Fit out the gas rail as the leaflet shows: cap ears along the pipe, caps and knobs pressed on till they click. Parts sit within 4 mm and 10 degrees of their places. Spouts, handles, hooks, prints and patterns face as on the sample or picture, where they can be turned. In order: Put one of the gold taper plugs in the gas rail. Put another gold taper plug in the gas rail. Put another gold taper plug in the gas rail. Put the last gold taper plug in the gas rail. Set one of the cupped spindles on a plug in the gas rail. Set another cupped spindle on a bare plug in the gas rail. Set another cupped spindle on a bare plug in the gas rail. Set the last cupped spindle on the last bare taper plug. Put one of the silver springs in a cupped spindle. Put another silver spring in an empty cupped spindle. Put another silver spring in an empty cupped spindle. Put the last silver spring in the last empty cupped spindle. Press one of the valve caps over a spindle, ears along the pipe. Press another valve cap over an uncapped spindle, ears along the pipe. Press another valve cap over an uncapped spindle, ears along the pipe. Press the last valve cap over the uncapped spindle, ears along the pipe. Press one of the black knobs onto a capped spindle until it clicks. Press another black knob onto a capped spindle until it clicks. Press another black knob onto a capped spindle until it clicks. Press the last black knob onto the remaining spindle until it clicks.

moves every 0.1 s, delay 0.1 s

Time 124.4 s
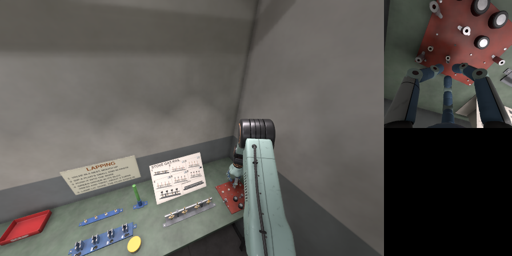C529 R573683395500600500407500463020t500482647i516509646m484509647e555555341

hold
hold
hold
R499505499
R500510499
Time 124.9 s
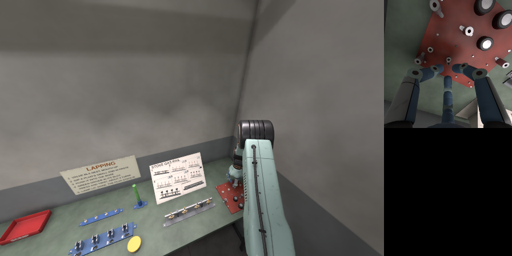C529 R573685395500600500407500463020t500482647i516509646m484509647e555556342

R500514500
R500515500
R500513500
R500508500
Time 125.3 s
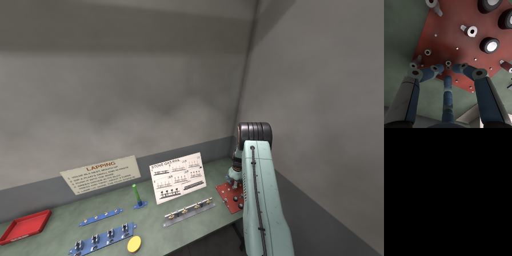C529 R573691395500600500407500463020t500482647i516509646m484509647e556560344

R500504500
hold
hold
Rt500506500i496498500m505498500
hold
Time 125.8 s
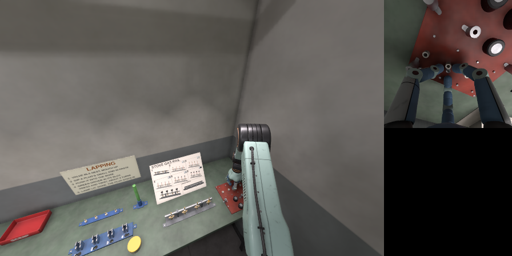C529 R573692395500600500407500463020t500482647i516509646m484509647e556561344

Rt500506500i496498500m505497500
Rt500506500i496498500m505497500
Rt500506500i496498500m505497500
Rt500501500i500499500m505497500
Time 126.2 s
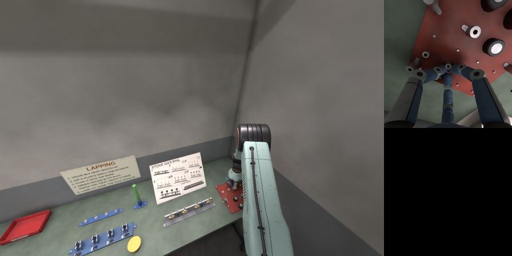C529 R573692395500600500407500463007t500490647i511507647m491505647e556561344

R499500500m505497499
Rt500505497i495496497m504498497
Rt500509496i490494495m506497495
Rm505497496
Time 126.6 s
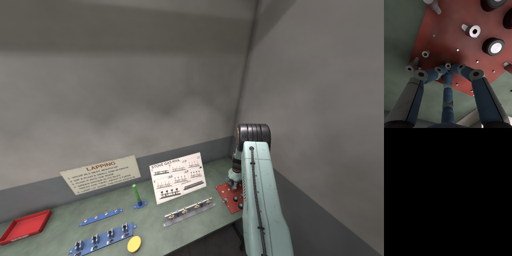C529 R572692395500600500407500463005t500490647i512507647m493504647e555560344

hold
Rm506497497
Rm507497497
hold
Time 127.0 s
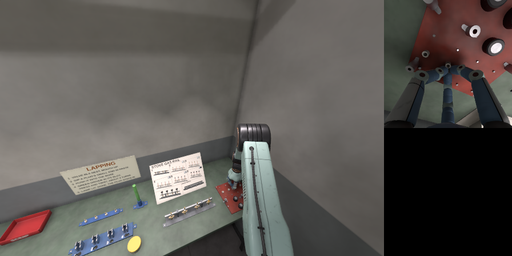C529 R572692395500600500407500463004t500491647i511507647m493504646e555561344

Ri492493495
Ri491493495
Rm508497496
Rt500507497
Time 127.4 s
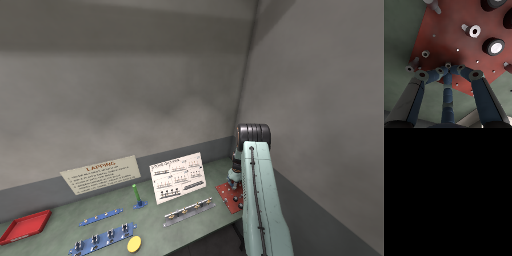C529 R572692395500600500407500463004t500491647i511507647m493504647e555561344

hold
R500498500t500508496i490492494
R500491500m508497495
R500481499500501500500m509497495
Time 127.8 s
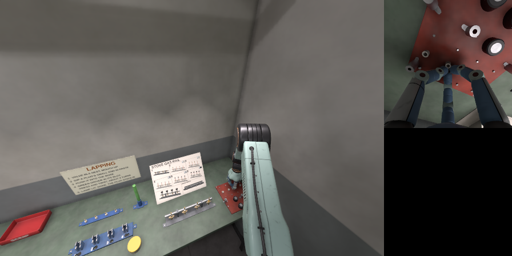C529 R572691395500600500407500463003t500492647i511507647m493504646e555559344

R496466496500505500500
R490457492500509501500
R479458485500511500500i489492494
R469466478499512500500
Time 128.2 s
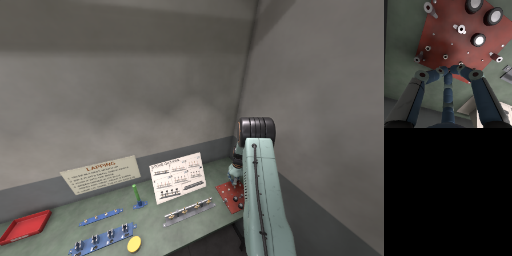C529 R568674391500600501403500474003t500492647i511507647m493504646e551546335

R463476473499512500500
R460485471499512500500
R457491469499512501500
R456495468500512501500
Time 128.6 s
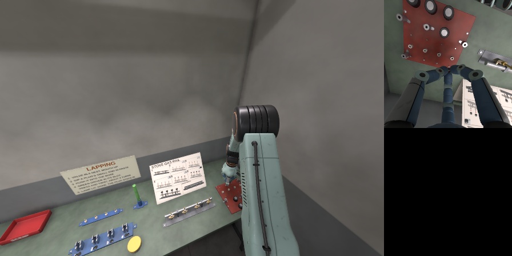C529 R553667380501600500401501490003t500492647i511507647m493504646e541535325

R457498468500512500500
R458500469499511500500
R464502474499509501500
R471503478499508501500
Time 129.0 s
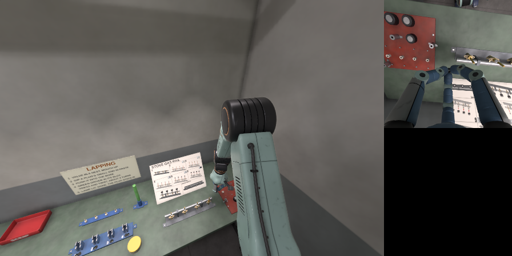C529 R533666365501600501400501508003t500492647i511507647m493504646e532530318

R481504486499506501500
R489505492500503501500
R496504497
hold
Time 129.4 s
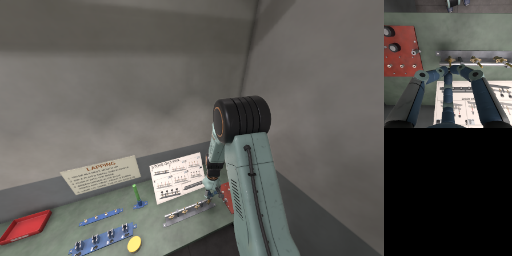C529 R527668361500600501401500514003t500492647i511507647m493504646e530530317

hold
R500500500
hold
R500502501t501508496i488492493m508497496
R500504501
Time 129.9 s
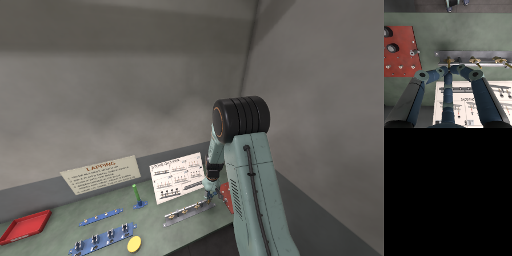C529 R527668361500600500401500514003t500492647i511507647m493504646e530530317

R500505501
R500505500
R500505500
R500506500
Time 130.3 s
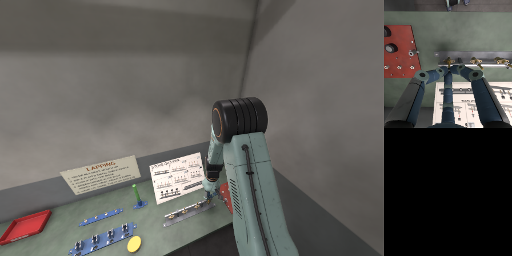C529 R527671361500600500401500514003t500492647i511507647m493504646e529531319

R500506500
R500505500
R500505500
R500505500
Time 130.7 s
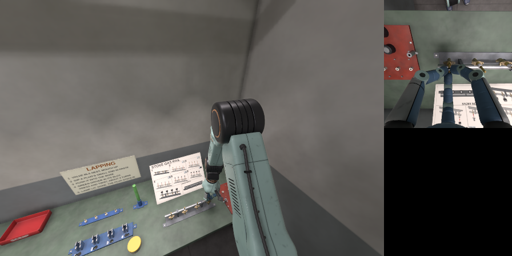C529 R527673361500600500401500514003t500492647i511507647m493504646e529533321

R500505500
R500506500t501508496m507498496
R500506500t501507496
R500505500t501507496
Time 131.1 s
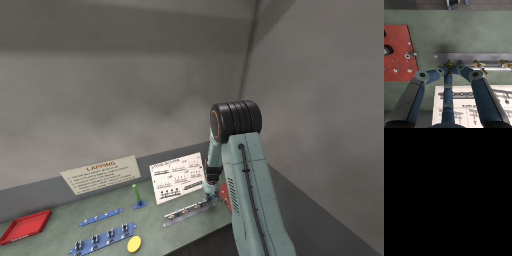C529 R527675361500600500401500514003t500492647i511507647m493504646e529534323

R500505500t501507496i488492492
R500505500
hold
hold
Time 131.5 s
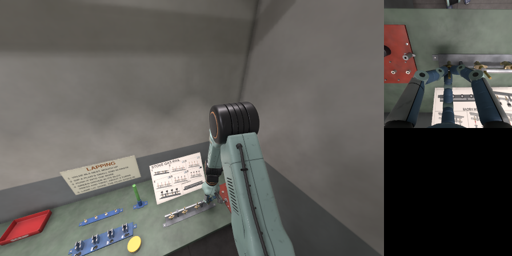C529 R527677361500600500401500514003t500492646i510507646m493505646e529536324

hold
Rt501506497i491493495m506498497
Rt500502499i497498498m502499499
Rt500499500i501501500m499501500
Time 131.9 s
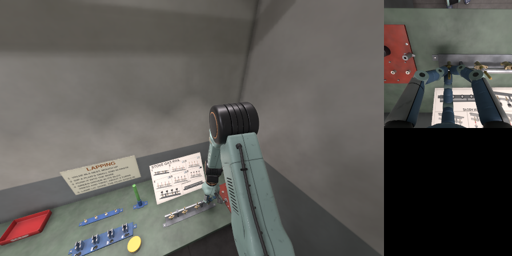C529 R527677361500600500401500514004t500492647i511507647m492504646e529536324

Rt500497500i503501500m497502500
Rt500495500i504502500m496503500
Rt500489500i509504500m491505500
Rt500491500i506503500m493504500
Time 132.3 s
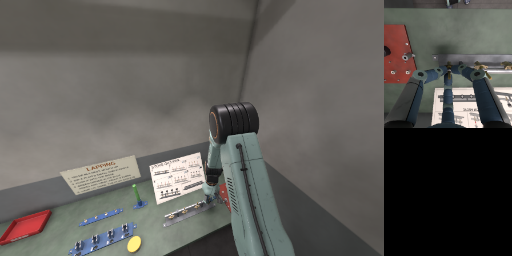C529 R527677361500600500401500514011t500488647i514509647m489507646e529536324

Ri502500500
hold
hold
R500499500
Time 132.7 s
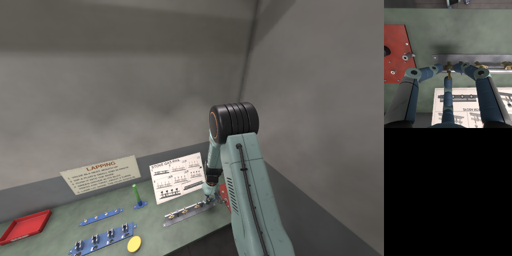C529 R527677361500600500401500514024t500480647i517510647m483510646e529536324

R500491500
R500482500499501499500
R500480500
R501482500500501500500
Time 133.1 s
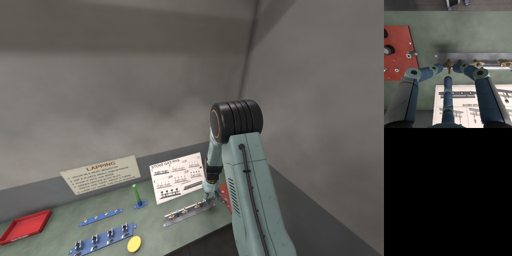C529 R527670361500600500401500515024t500480647i517510647m483510646e529532320

R503489501500505500500
R506495502500510500500
R509497503500514500500
R512498503500517500500
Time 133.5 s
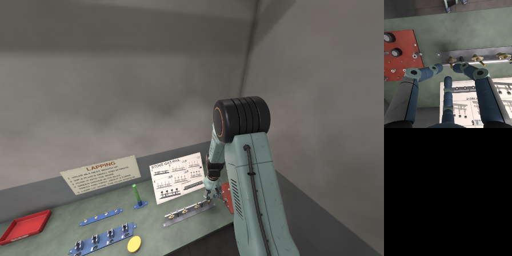C529 R530668362500600500404500528023t500480647i517510647m483510646e531530317

R513499504500518500500
R514499504500518500500
R514500503500518500500
R513500503500518500500
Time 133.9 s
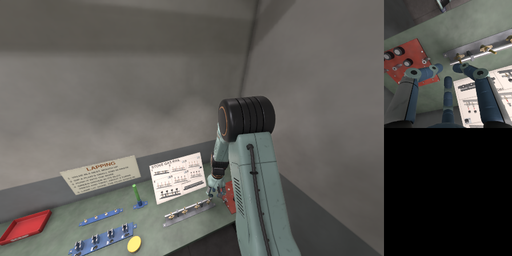C529 R536667363500600500415500553023t500480647i517510647m483510646e534530318

R513500504500518500500
R513501504500518500500
R514502503500518500500
R514502503500518499500
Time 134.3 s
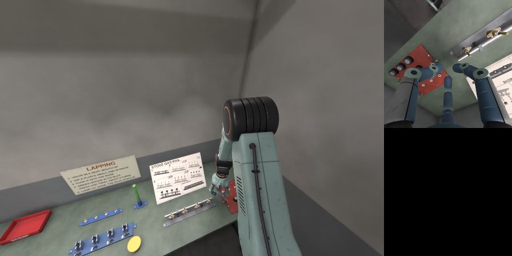C529 R542668365500600500433500574023t500480647i517510647m483510646e537531320

R513503504500518499500
R512503504500518500500
R512504503500518500500
R513506503500518500500
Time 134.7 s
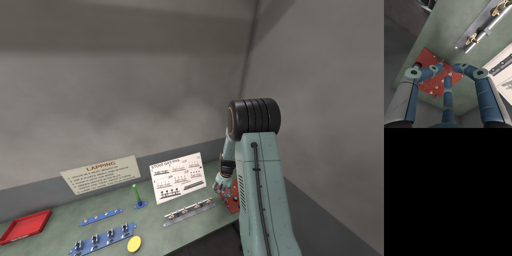C529 R547669366500600499456500590023t500480647i517510647m483510646e539532322

R512508503500518500500
R510508503501518500500
R509509503501518499500
R508511502500518500500
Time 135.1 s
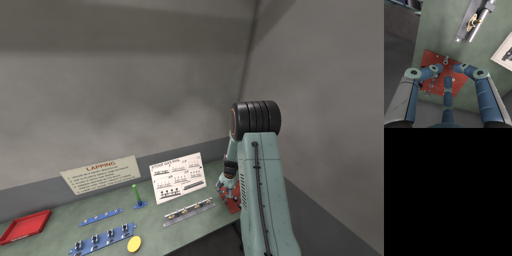C529 R552673368500600500486500599023t500480647i517510647m483510646e542535325

R506513501500518500500
R504513501500518500500
R503513501500518500500
R503513501500517500500
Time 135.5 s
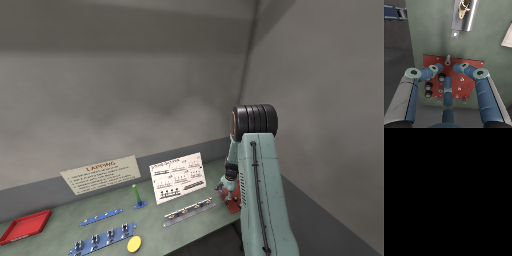C529 R554678368500600500510500600023t500480647i517510647m483510646e544539329

R502512500500515500500
R500510500500513500500
R500508500500509500500
R500505500500505500500
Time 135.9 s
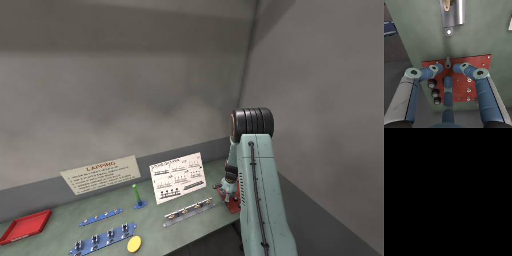C529 R554683369500600500530501596023t500480647i517510647m483510646e544542332

R500503500
R500501500500501500500
hold
hold
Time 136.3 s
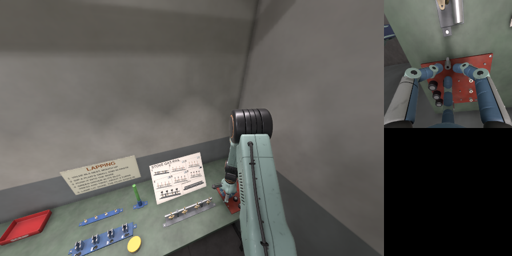C529 R554684369500600500531501595023t500480647i517510647m483510646e544542333

R500507499
R500514499
R500515500
R500512500
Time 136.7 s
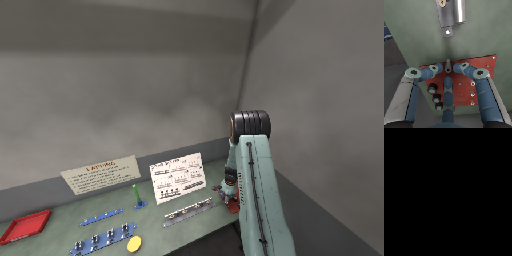C529 R554688368500600499531501595023t500480647i517510647m483510646e545546335

R500506500
hold
hold
Rt500505500i496498500m504498500
hold
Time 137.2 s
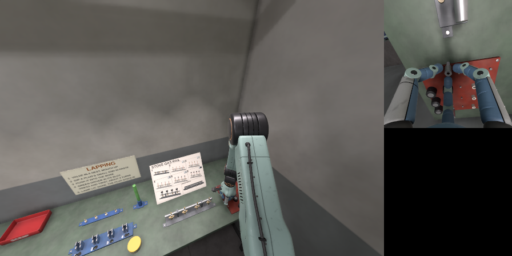C529 R554690368500600500531501595020t500482647i516509647m485509646e545547336

R499500501t500505500i496497500m504498500
Rt500505500i496497500m504497500
Rt500505500i496497500m504497500
Rt500501500i499500500m500499500
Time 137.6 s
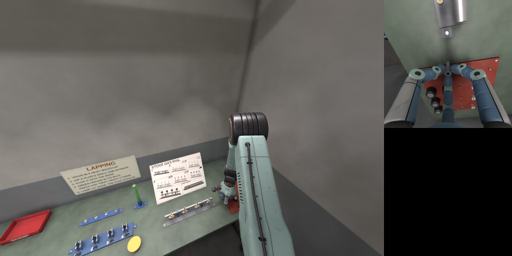C529 R554690369500600500531501595013t500486647i513507647m488507647e545547336

Rt500504498i494497497m505497497
Rt500508495i489494493m511494493
Rt500511494i486492491m514492491
hold
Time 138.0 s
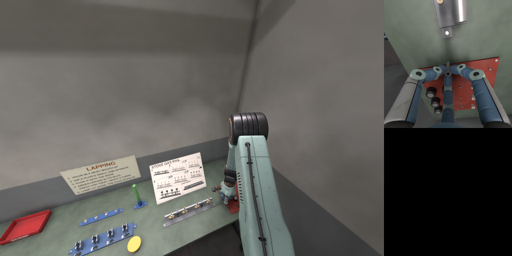C529 R554690369500600500531501595010t500487646i511507646m488507646e545547336

R500499500m513493493
R500490500
R499479499501499499500
R493466497501498499500
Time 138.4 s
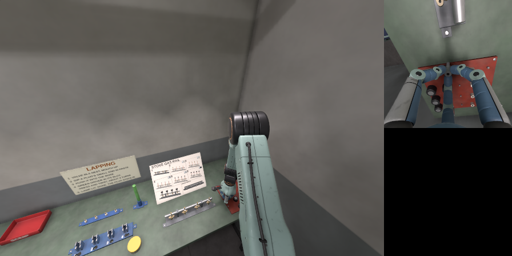C529 R554683368500600500530499595010t500487646i511507646m488507646e544543333

R484457494500498500500
R472459490499497500500
R461467486499497500500
R454477484500497500500
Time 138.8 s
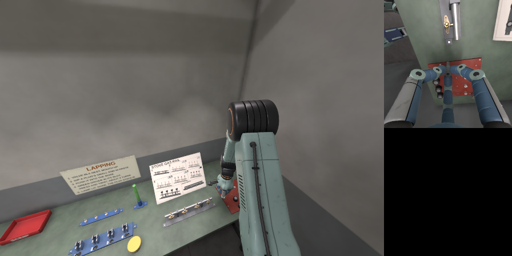C529 R543668364501600500527499596010t500487646i511507646m488507646e537531320

R450483483500497501500
R449489482499497501500
R449493482499497500500
R448496482500497501500
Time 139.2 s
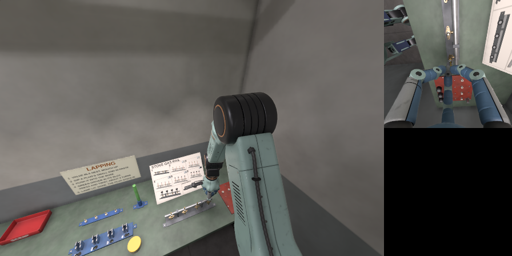C529 R521663356501600500522499597010t500487646i511507646m488507646e527526311

R447498481500497501500
R448499482499497501500
R448500482499496501500
R447502482500497501500
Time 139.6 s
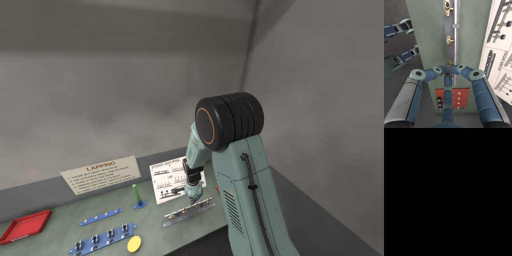C529 R498662348501600500517500598010t500487646i511507646m488507646e518526306

R449503483500497501500
R455505485500497501500
R464506488499498501500
R476508492
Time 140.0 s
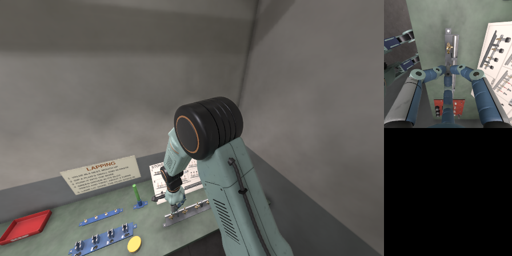C529 R479664341501600500514500599010t500487646i511507646m488507646e509528304

R488508496500499501500i488493493m513493492
R495505498
hold
hold
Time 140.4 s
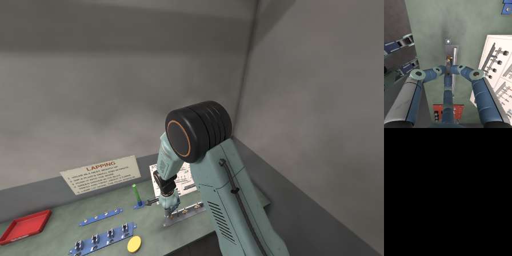C529 R475666339500600500513500599010t500487646i511506646m489507646e506530305

hold
R500503501
R500507501
R500510501
R500512500
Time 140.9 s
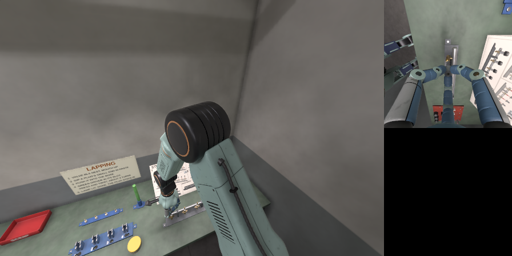C529 R475669340500600500513500599010t500487646i511506646m489507646e505531306

R500512500
R500511500
R500510500
R500508500
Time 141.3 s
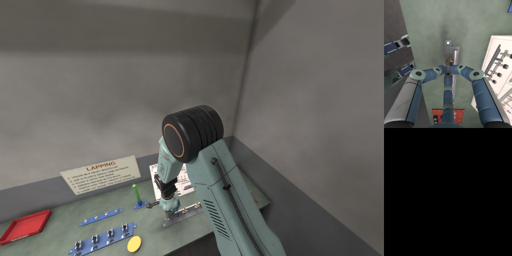C529 R475673340500600500513500599010t500487646i511506646m489507646e503534309

R500505500
hold
hold
hold
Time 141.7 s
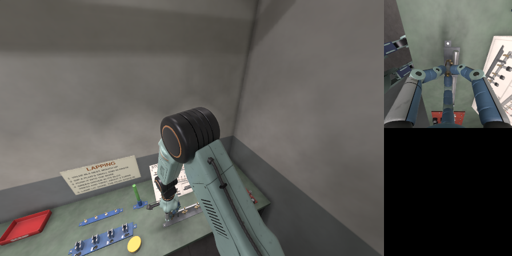C529 R475675340500600500513500599010t500487646i511506646m489507646e502535310

R501500500t500516491i481489487m519489487
R501501500t500521487i474485481m526485481
R500502500t500522486i474485480m526485480
Rt500521487i473486480
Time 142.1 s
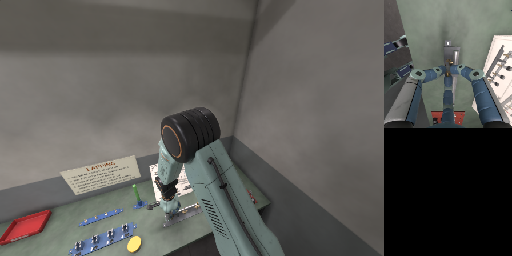C529 R475675340500600500513500599009t500488646i512505646m490507645e502535310

Rm524484481
Ri472487480
hold
hold
R500502500499506500500m523483481
